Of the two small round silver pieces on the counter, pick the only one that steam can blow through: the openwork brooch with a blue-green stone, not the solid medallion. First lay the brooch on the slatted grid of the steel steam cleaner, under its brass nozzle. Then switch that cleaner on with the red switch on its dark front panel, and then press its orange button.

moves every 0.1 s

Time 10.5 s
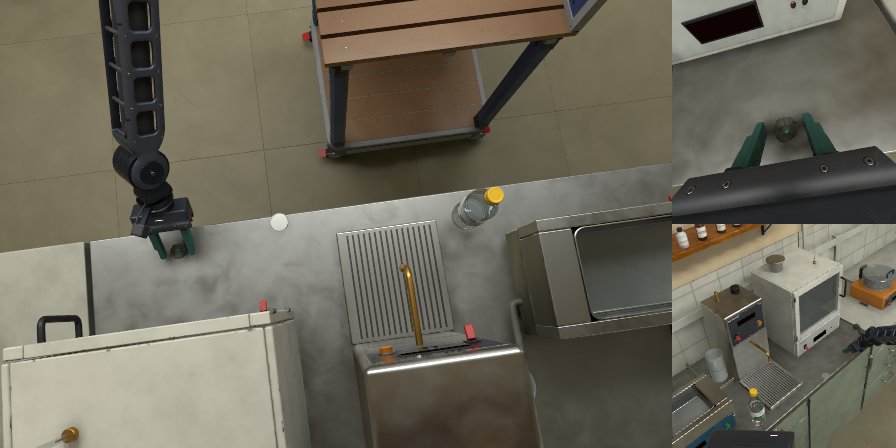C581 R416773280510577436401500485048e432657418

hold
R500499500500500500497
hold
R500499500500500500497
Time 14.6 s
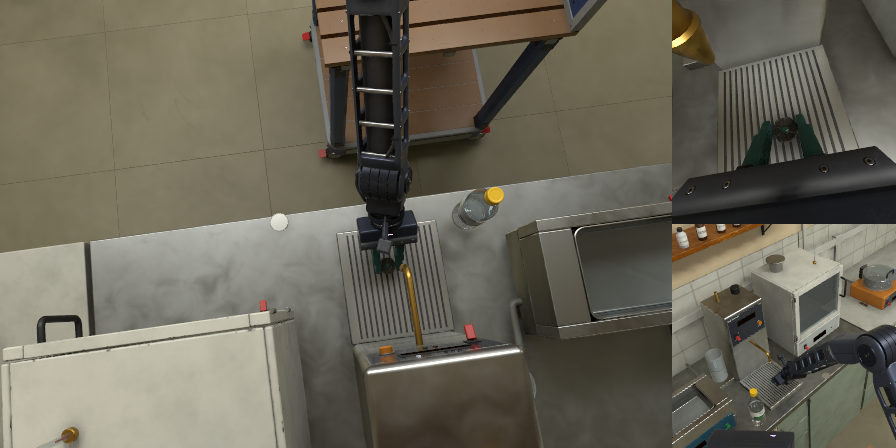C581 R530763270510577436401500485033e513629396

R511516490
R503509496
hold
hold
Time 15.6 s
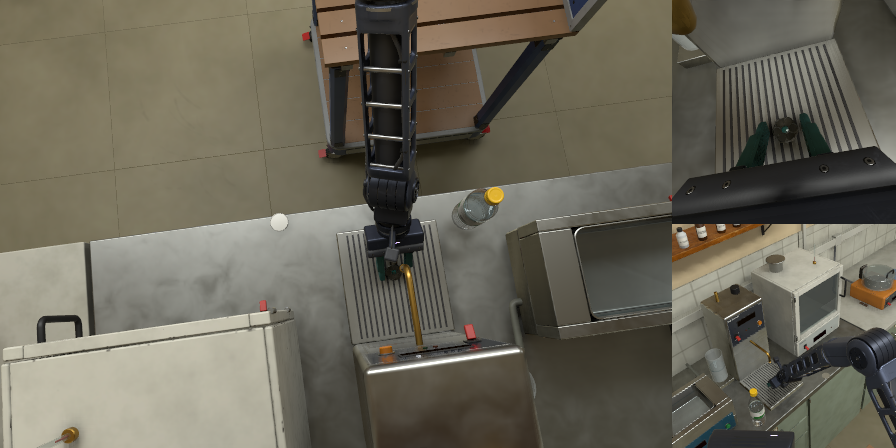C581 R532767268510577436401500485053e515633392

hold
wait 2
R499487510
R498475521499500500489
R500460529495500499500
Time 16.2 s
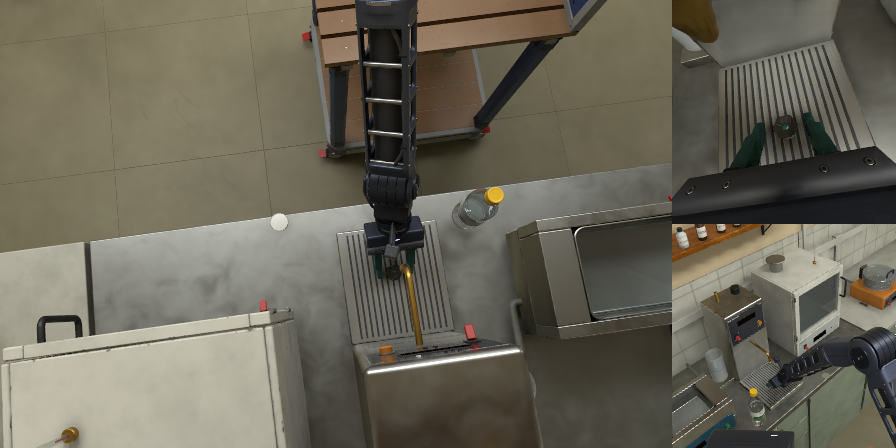C581 R532764270510576436401500485053e514630395

R503454530490501499471
R508447525484501498500
R514442519480500497475e470474539
R517437510479500497500e473478535
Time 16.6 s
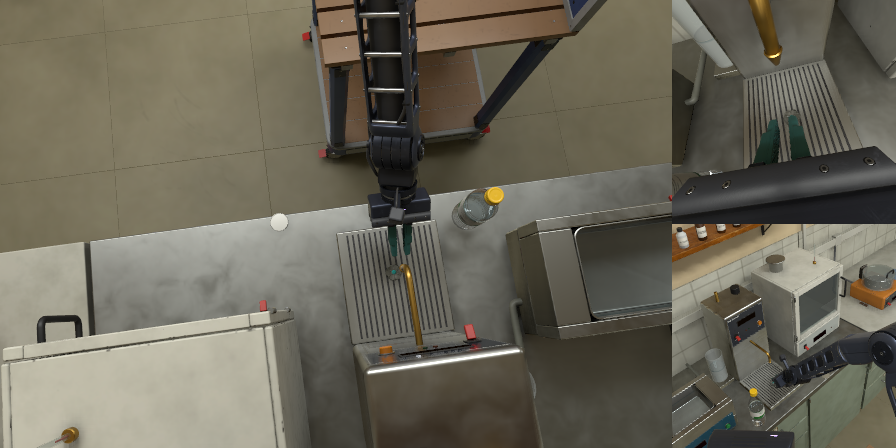C581 R534748279510566426401500486013e508620408

R520433502479500497494
R523430493480500497500
R523432485481500497495
R524437473482500498500
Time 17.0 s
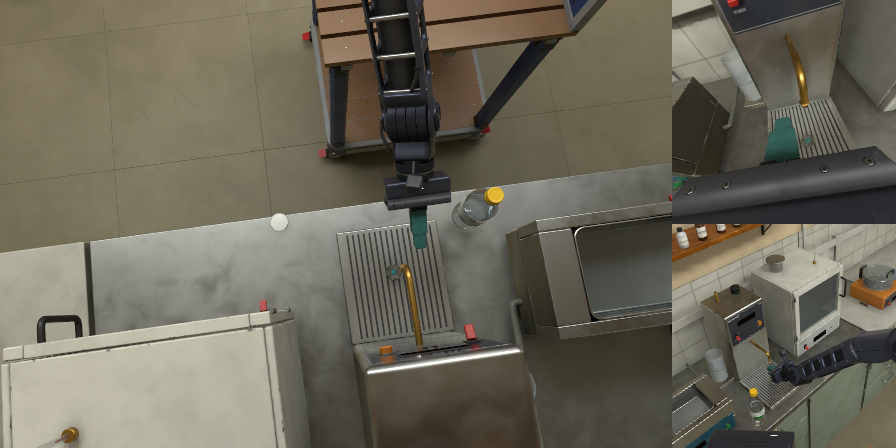C581 R541726278512547413401500486000e504614417

R524446461482500498500
R523458449483500498500
R521470442485500498500
R517480443488500498500
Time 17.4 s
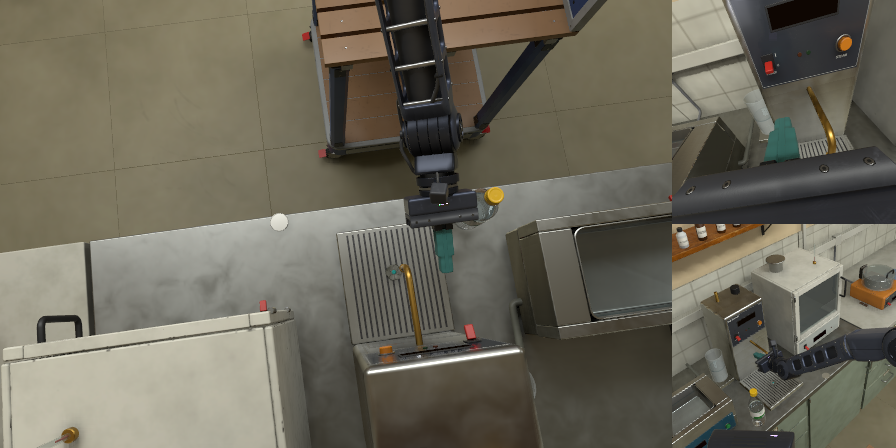C581 R548711264513530405401500486000e506617412

R514486451490500499500
R509492468493500499500
hold
hold
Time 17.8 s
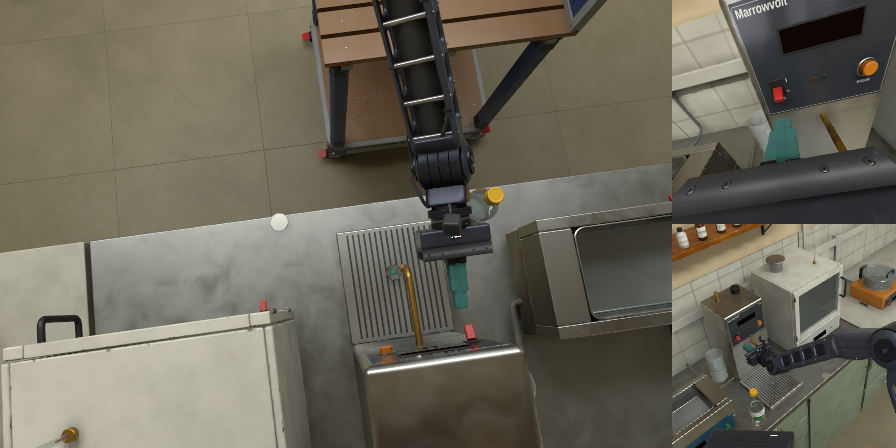C581 R552707251513521403401500486000e506623403

R500500499
hold
hold
R502500491
R503500482
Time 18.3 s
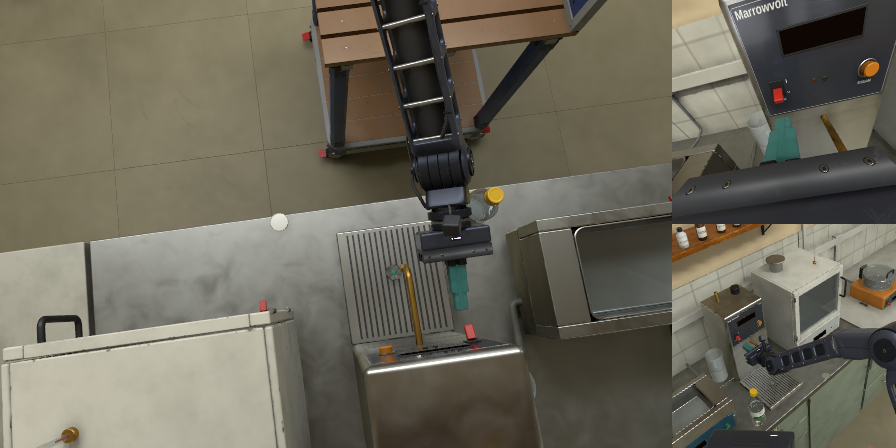C581 R552707250513521403401500486000e506624403

R504500475
R503498477
R502494485
R501489494
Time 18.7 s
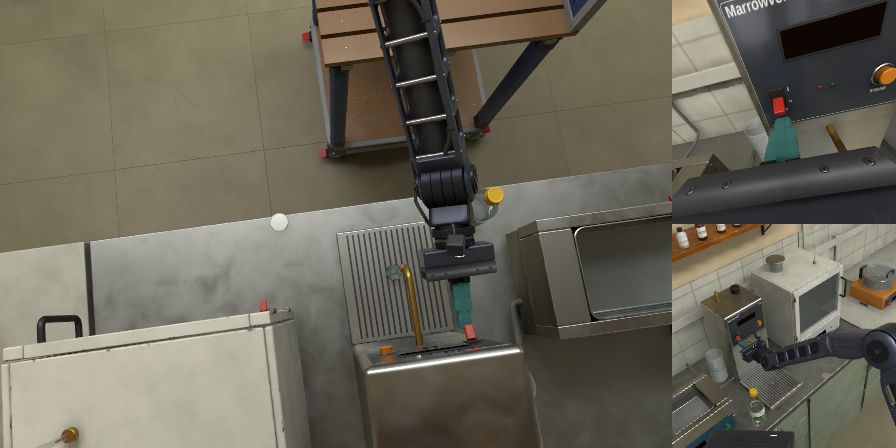C581 R553707243513521403401500486000e507627399

R500487500
R499487503
hold
R500494501
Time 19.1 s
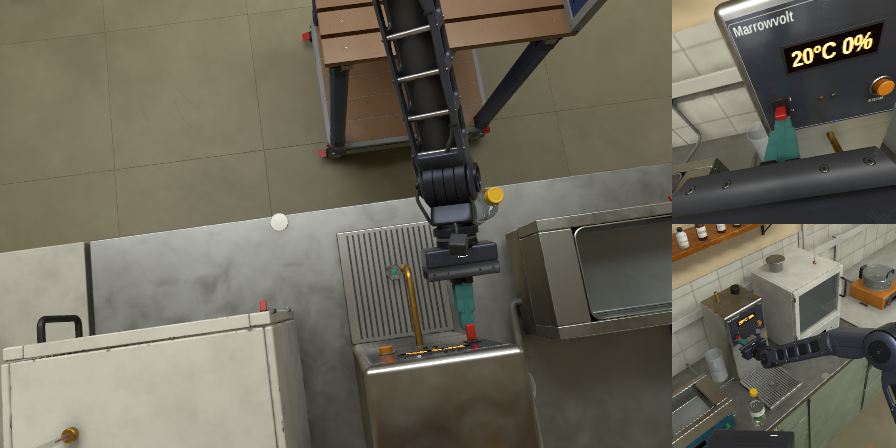C581 R553703243513521403401500486000e508625401

hold
hold
R500500500
R498500501
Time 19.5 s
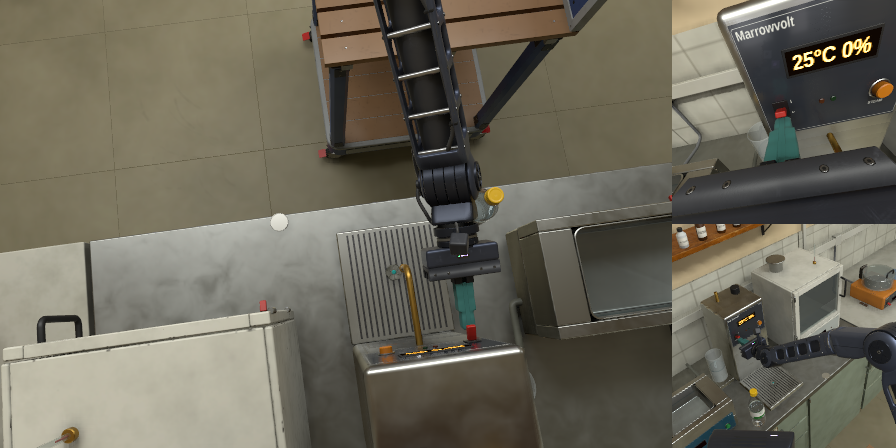C581 R553702243513521403401500486000e508625401

R487500507
R472499512
R455498511
R443498504
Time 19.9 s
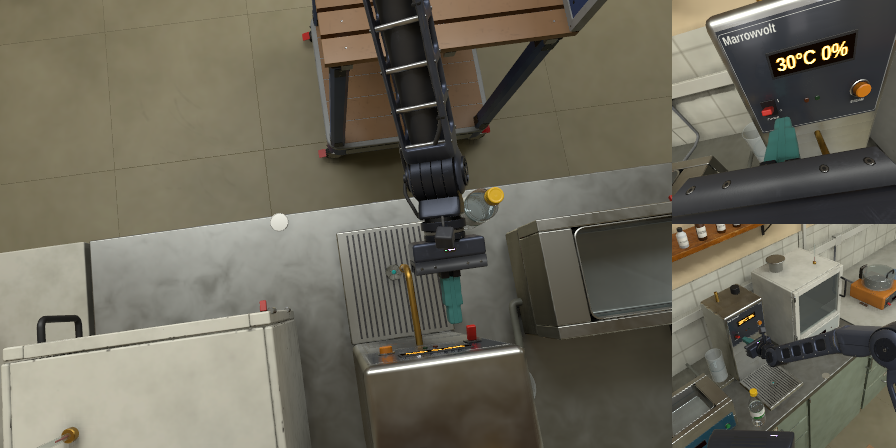C581 R546702246513521403401500486000e503624403

R436498497
R435498492
R444498484
R457499478
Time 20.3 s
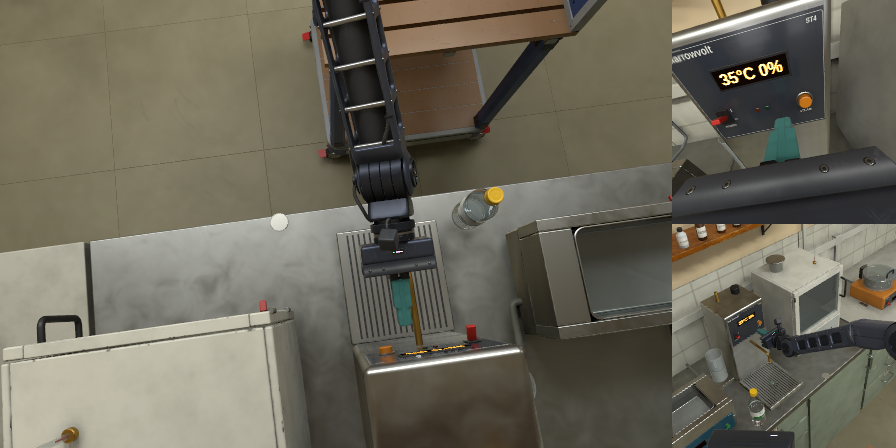C581 R526702244513521403401500486000e490626405

R476499477
R489500480
R498499484
R501500487
